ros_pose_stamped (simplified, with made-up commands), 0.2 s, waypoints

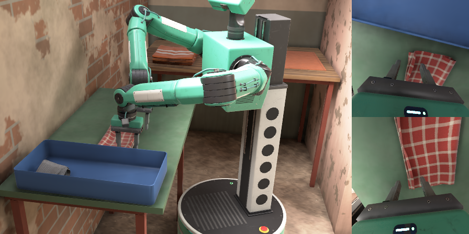R 507 106 36, 3 -1 -100, 92 -39 3, 54. L 580 276 33, 2 -1 -100, 92 -39 2, 54. Base. Camera 747 1560 731, -24 -88 -41, -97 26 2
right_pose: {position: {x: 0.5070, y: 0.1062, z: 0.0361}, orientation: {x: 0.833, y: 0.553, z: 0.012, w: 0.012}}
right_gripper: {position: 0.0541}
left_pose: {position: {x: 0.5801, y: 0.2764, z: 0.0333}, orientation: {x: 0.832, y: 0.554, z: 0.008, w: 0.009}}
left_gripper: {position: 0.0541}
base: {forward: 0.0000, left: 0.0000, turn_left: 0.000}

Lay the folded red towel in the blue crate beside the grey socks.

right_pose: {position: {x: 0.5069, y: 0.1062, z: 0.0212}, orientation: {x: 0.833, y: 0.553, z: 0.017, w: 0.019}}
left_pose: {position: {x: 0.5800, y: 0.2763, z: 0.0181}, orientation: {x: 0.832, y: 0.554, z: 0.012, w: 0.016}}
